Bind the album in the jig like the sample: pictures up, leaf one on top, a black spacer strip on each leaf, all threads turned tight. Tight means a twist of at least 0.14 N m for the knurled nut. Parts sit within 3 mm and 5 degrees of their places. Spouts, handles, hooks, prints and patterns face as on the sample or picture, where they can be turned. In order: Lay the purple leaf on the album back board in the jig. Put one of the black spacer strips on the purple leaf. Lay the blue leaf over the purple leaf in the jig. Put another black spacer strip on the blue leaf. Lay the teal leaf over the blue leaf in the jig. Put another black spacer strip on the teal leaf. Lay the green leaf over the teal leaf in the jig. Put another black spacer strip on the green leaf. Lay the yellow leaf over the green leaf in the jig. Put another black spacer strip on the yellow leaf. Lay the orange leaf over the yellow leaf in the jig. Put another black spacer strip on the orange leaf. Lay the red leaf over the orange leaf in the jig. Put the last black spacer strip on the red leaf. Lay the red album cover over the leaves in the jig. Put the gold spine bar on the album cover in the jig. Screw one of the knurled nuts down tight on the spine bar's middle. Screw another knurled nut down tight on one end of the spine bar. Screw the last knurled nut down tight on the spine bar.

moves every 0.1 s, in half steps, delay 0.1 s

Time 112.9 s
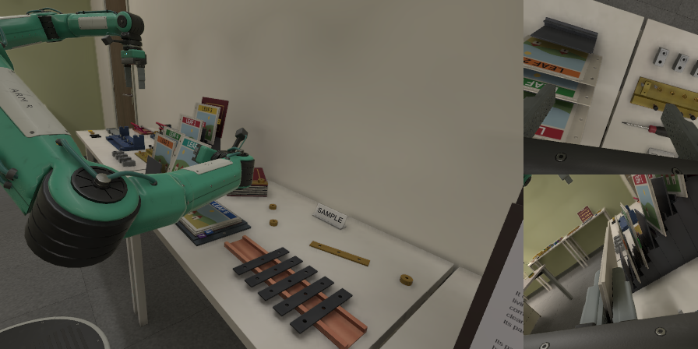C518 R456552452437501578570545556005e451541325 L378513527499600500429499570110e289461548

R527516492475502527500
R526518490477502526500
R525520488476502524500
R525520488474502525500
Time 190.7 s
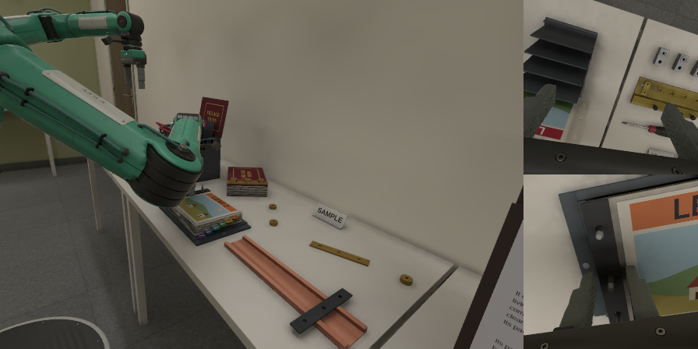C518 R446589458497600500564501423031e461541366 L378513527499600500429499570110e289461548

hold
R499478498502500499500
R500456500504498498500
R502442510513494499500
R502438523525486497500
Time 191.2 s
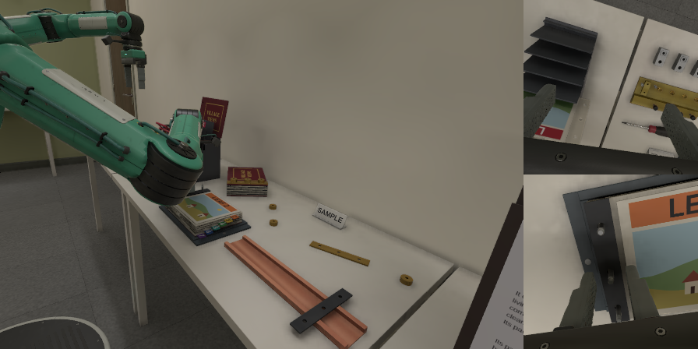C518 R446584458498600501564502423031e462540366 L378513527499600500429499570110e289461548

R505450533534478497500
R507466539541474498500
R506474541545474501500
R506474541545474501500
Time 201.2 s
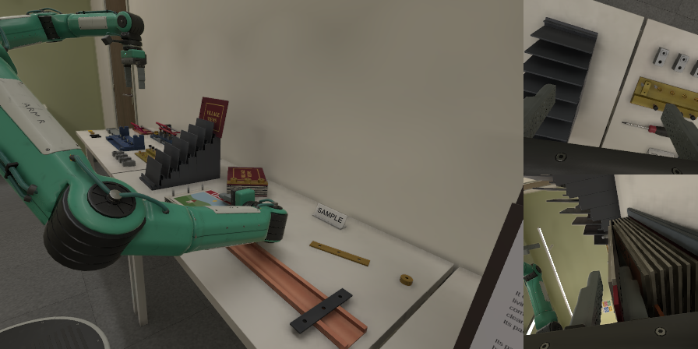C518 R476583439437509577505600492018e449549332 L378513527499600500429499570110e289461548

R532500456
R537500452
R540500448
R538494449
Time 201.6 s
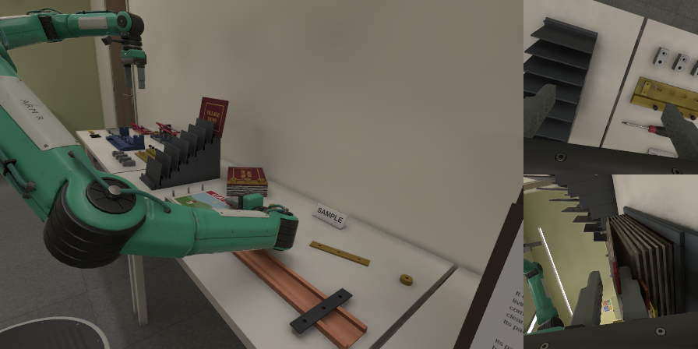C518 R483584430437509577505600492018e450547331 L378513527499600500429499570110e289461548

R536482450497500499500
R537474447493500494503
R542488438479498483500
R546506428467498471500
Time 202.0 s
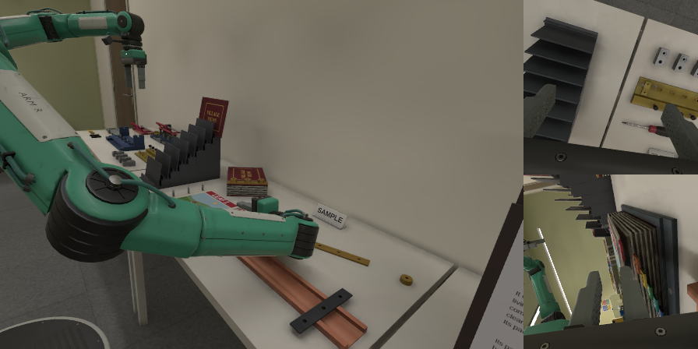C518 R493581417438514577508599488021e454539327 L378513527499600500429499570110e289461548

R547514422462500467500
R547516421461500468503
R548516420460500466500
R548516420460500466500
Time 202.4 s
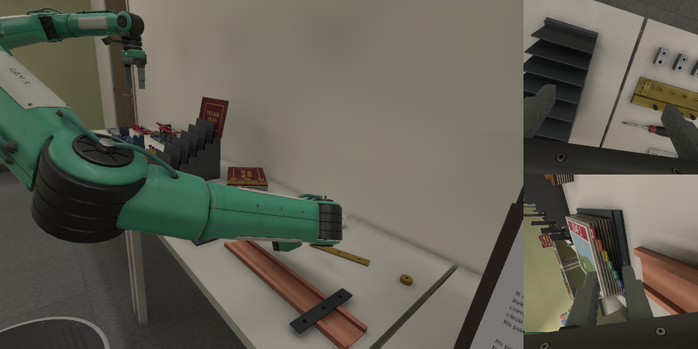C518 R503584403444545569528589464024e456530321 L378513527499600500429499570110e289461548

R552514418460500466500
R552512418460498466504
R550510419461498468500
R552510418461500468500
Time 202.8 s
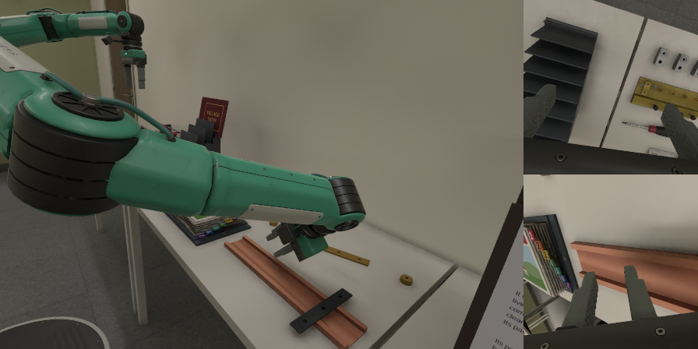C518 R515588385459576550549565441028e458519315 L378513527499600500429499570110e289461548

R553510415460500466500
R551508416460500466504
R550508419461500468500
R549506422463500469500
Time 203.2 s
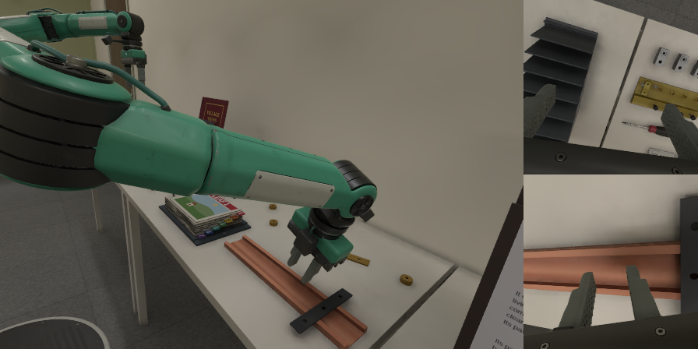C518 R527591367481595524561531427032e458512311 L378513527499600500429499570110e289461548

R538502440471500476500
R523500460482498484500
R510498480489500492500
hold
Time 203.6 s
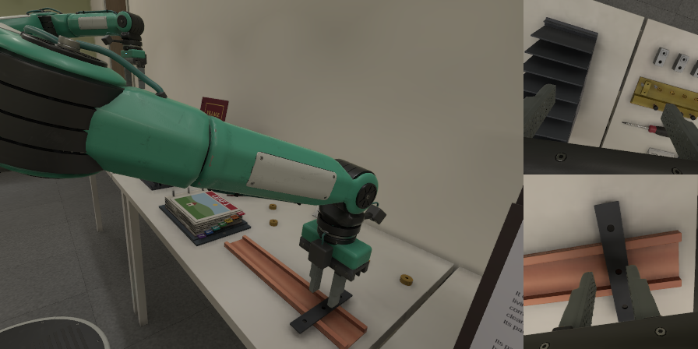C518 R536592354498600503564504423032e458509310 L378513527499600500429499570110e289461548

R497498499499500498500
hold
hold
hold
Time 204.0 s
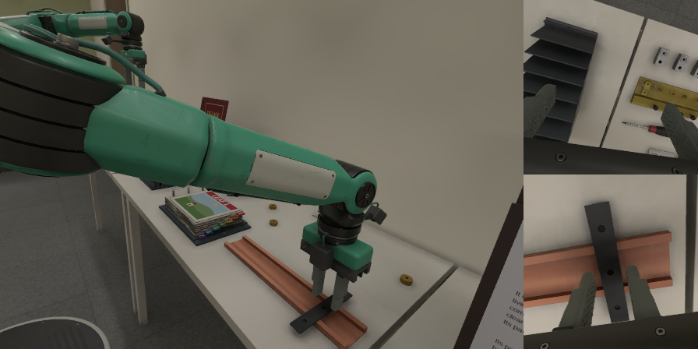C518 R536593353500600501564501423032e458509309 L378513527499600500429499570110e289461548

hold
R496496502
hold
hold
R496496500
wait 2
R498512501
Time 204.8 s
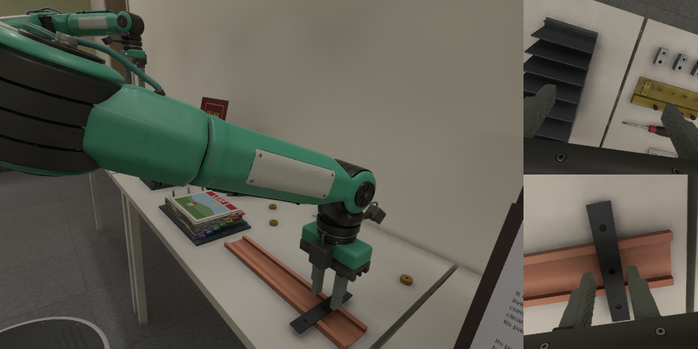C518 R536592353500600501564501423032e458509309 L378513527499600500429499570110e289461548

R498524501
R497524499
R497514499
R497506499
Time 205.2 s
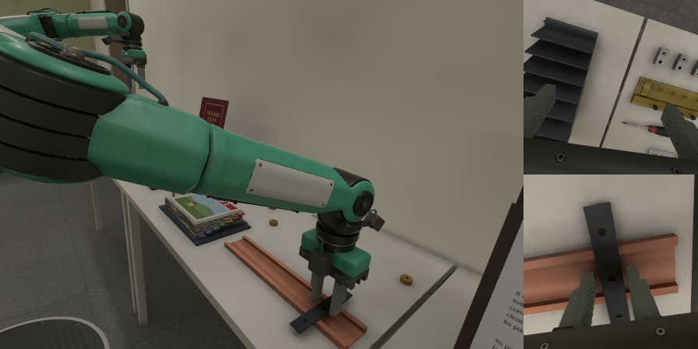C518 R536597353500600501564501423032e458511311 L378513527499600500429499570110e289461548

hold
hold
R498496501500500500468
hold
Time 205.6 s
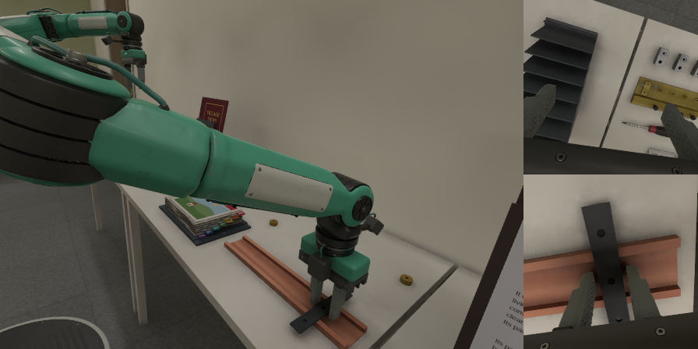C518 R536598353500600501564501423032e458511311 L378513527499600500429499570110e288461548

hold
hold
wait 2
R495480503
R489460510
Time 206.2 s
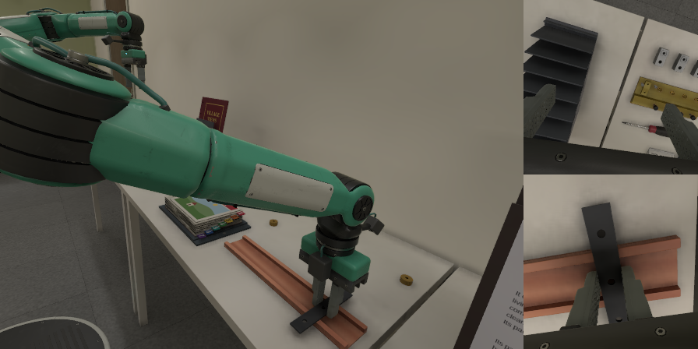C518 R536598353500600501564501423023e458512311 L378513527499600500429499570110e289461548

R475440527
R458434546
R446444563
R436462575
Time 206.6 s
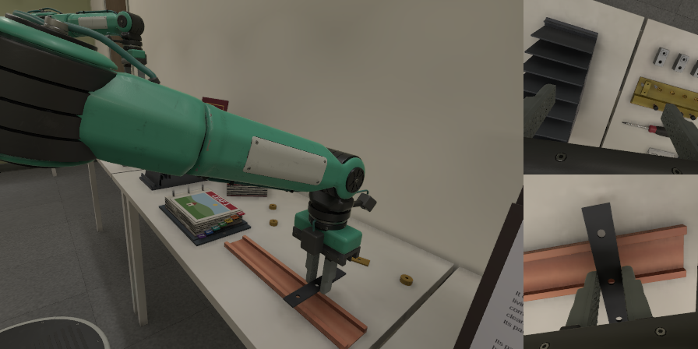C518 R531587359500600501564501423023e457505307 L378513527499600500429499570110e288461548

R432480581
R430492582
R428498582
R428498582
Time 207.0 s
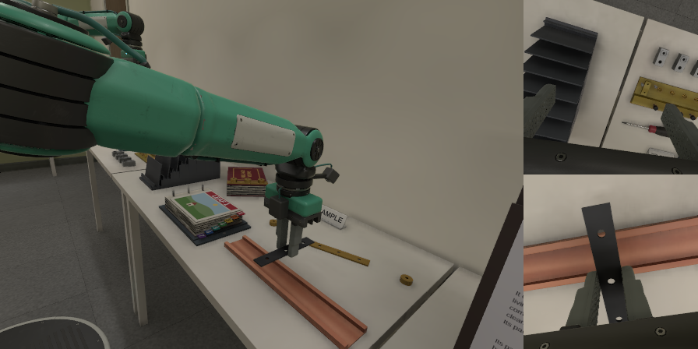C518 R517582376500600501564501423023e457504307 L378513527499600500429499570110e289461548

R428498582
R428498582
R428498582
R430498582
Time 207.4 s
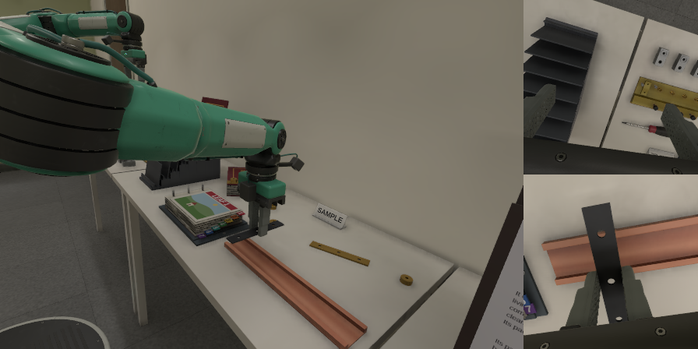C518 R501582394500600501564501423023e459510312 L378513527499600500429499570110e289461548

R430498582
R428498582
R428498582
R428498582
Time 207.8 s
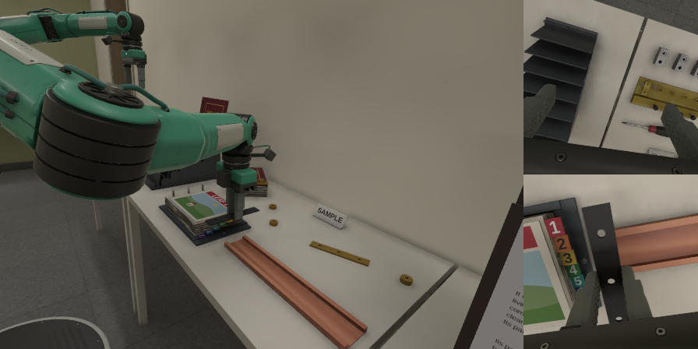C518 R486582411499600501564501423023e461519321 L378513527499600500429499570110e289461548

R428498582
R431496583
R430498582
R430498582
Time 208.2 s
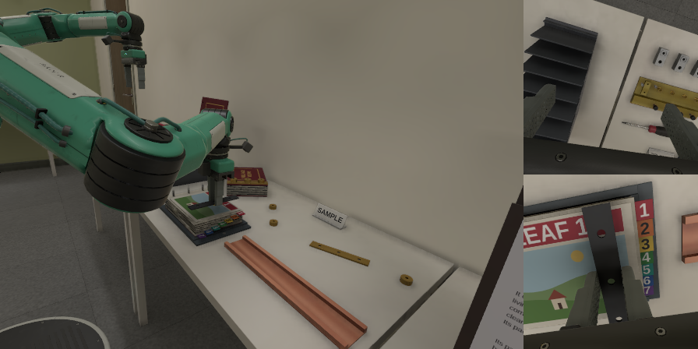C518 R471582430499600501564501423023e463529336 L378513527499600500429499570110e289461548

R429498580
R434498575
R448498560
R464498541
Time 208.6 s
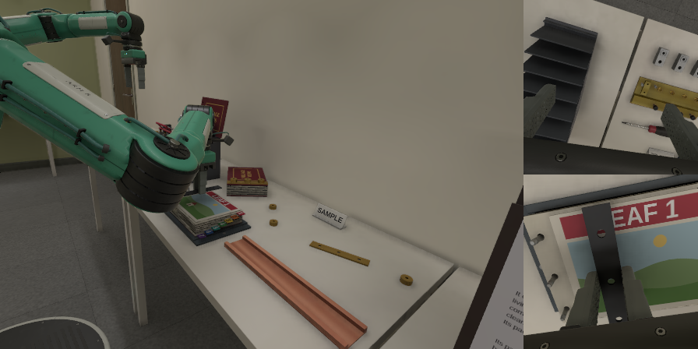C518 R456582447499600501564501423023e463537354 L378513527499600500429499570110e289461548

R482498517
R493500503
hold
hold
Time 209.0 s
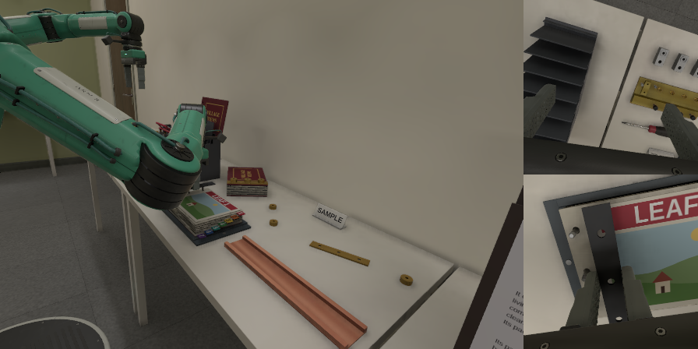C518 R451581453499600501564501423023e462540360 L378513527499600500429499570110e289461548

R499498498
hold
hold
R501498497
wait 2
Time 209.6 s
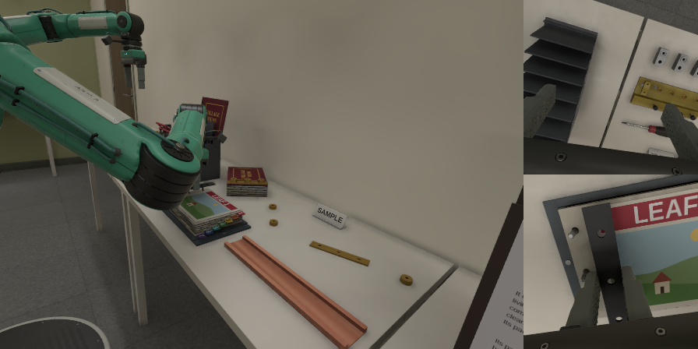C518 R452582452499600501564501423023e462540360 L378513527499600500429499570110e289461548

hold
R487500510
R477500522
R475502527
R477504526
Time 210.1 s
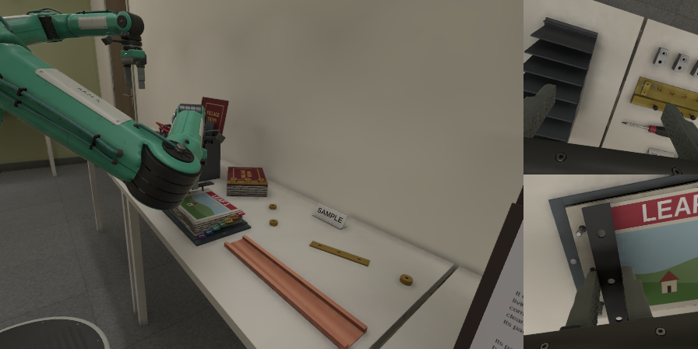C518 R449582455499600501564501423023e462541363 L378513527499600500429499570110e289461548

R485508516
R495510503
R498512496
R499510498
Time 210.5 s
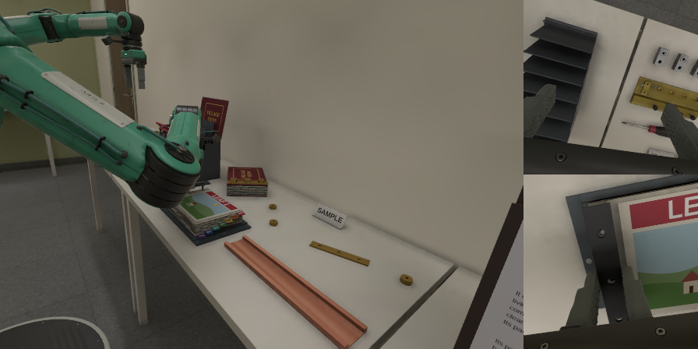C518 R446584458499600501564501423023e460542367 L378513527499600500429499570110e289461548

R499510498
R499510498
R499506498
hold
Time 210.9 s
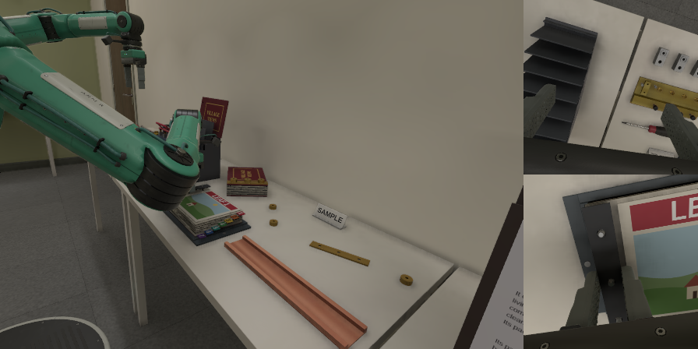C518 R447587458499600501564501423023e460543366 L378513527499600500429499570110e289461548

hold
R497500499
R497504499500500500510
R499504498500500500508
hold
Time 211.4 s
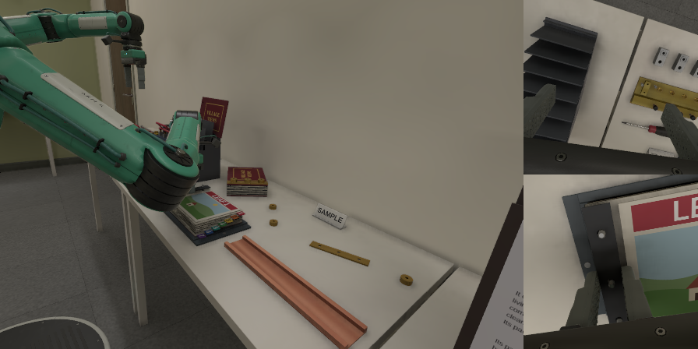C518 R446587458499600501564501423025e460543366 L378513527499600500429499570110e289461548

hold
hold
hold
R499478498
R501456502504498498500
